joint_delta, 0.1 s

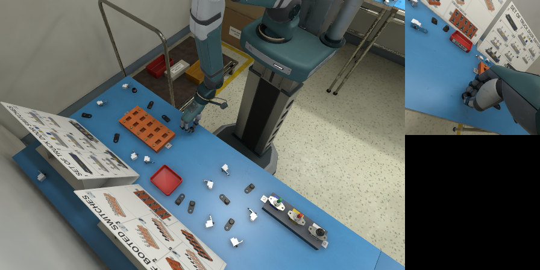R joints 9 57 134 -48 0, 444 -45 32, 0 0 -100, 99 -16 0, 11, tips 15 34 124, 24 60 125, 7 59 125. Torso joints 857. Base. Camera 812 384 870, -38 -37 -85, -72 69 2

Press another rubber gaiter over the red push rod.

R498449527524502489t500504499i500499499m500498499 B500500500
